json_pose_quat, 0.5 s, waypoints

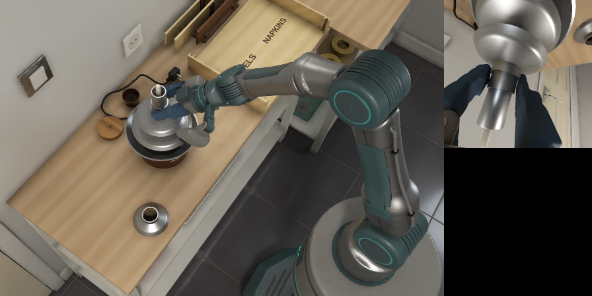R 664 -5 242, 68 35 -64, -46 89 0, 51. Base. Camera 242 504 1329, 19 -42 -89, -86 -51 6
{"arm": {"position": [0.664, -0.005, 0.242], "rotation": [0.409, -0.217, 0.881, 0.100], "gripper": 0.051}, "base": [0.000, 0.000, 0.000]}

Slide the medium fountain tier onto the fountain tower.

{"arm": {"position": [0.664, -0.004, 0.240], "rotation": [0.409, -0.217, 0.881, 0.099], "gripper": 0.070}}
